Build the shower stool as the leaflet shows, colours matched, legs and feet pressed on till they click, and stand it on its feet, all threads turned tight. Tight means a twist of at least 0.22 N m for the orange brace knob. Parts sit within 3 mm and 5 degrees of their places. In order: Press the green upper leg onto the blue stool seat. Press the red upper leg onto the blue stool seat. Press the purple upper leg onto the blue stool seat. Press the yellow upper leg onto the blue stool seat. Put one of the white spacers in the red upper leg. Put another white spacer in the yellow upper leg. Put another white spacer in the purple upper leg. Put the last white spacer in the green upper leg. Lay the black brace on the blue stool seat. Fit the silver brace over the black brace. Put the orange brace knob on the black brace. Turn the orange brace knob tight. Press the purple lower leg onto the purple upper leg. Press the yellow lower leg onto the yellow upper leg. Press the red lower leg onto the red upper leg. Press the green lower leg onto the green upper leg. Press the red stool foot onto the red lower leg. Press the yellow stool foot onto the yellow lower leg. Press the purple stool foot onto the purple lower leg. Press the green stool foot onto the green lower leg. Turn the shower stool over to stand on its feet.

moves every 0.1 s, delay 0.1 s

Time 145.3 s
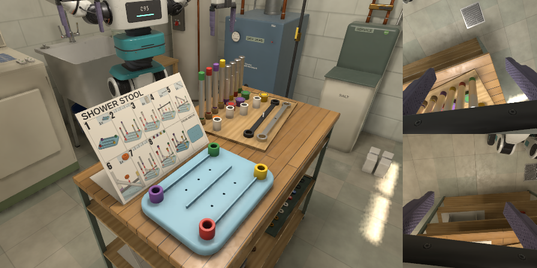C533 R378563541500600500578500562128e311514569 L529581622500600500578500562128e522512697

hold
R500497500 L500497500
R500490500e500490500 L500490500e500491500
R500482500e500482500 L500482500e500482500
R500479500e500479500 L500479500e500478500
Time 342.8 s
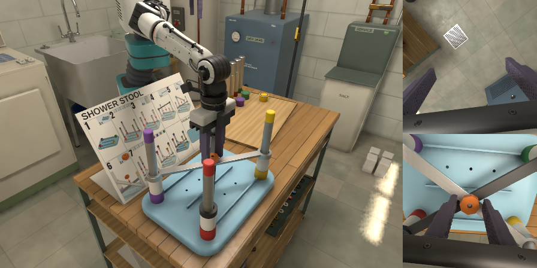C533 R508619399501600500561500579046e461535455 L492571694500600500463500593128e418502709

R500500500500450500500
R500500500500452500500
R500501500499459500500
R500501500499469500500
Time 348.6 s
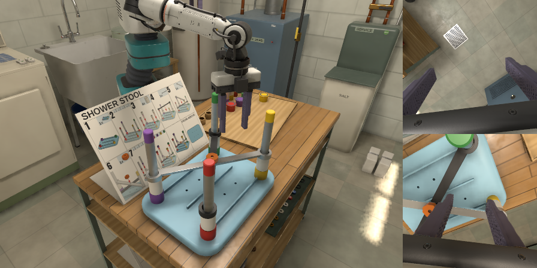C533 R527606421502600492594501533060e458524458 L492571694500600500463500593128e418502709

R531497545495482497500
R530498546496482497500
R529498547496482496500
R526498548496482496500
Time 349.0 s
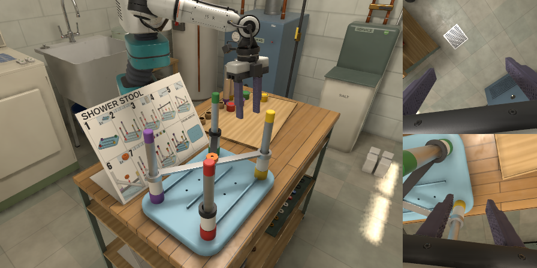C533 R540604441509599486582501557060e461523458 L492572694500600500463500593128e418502709

R524498550497482496500
R521497551497482495500
R518497552497482495500
R514496553497482495500
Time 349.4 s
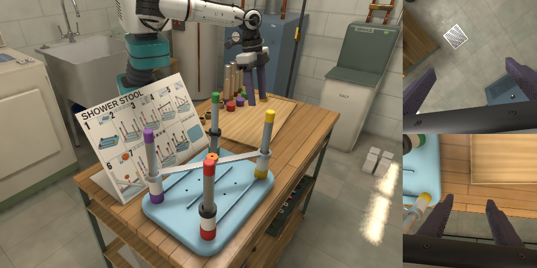C533 R551603463519597484563500577060e466525458 L492572694500600500463500593128e418502709

R512495554498482495500
R509494555498482495500
R506492555498482494500
R503490555499482494500
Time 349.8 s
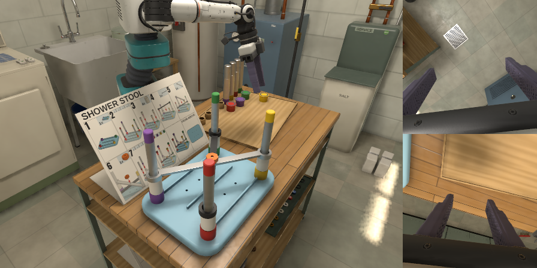C533 R557601486531594486540501592060e471529458 L492571694500600500463500593128e418502709

R502489555500482494500
R501487555500482494500
R501485555500482494500
R501482554500482494500
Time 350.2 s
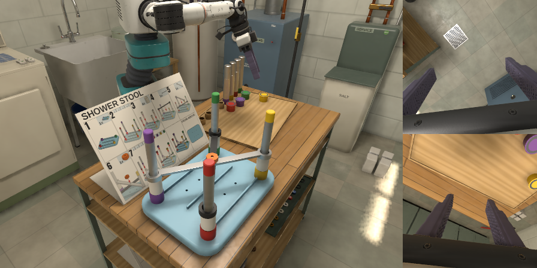C533 R558596511542590494514500599060e479534459 L492571694500600500463500593128e418502709

R501479553500482495500
R502477552501482495500
R504476552501482494500
R505474552502482494500e537523525
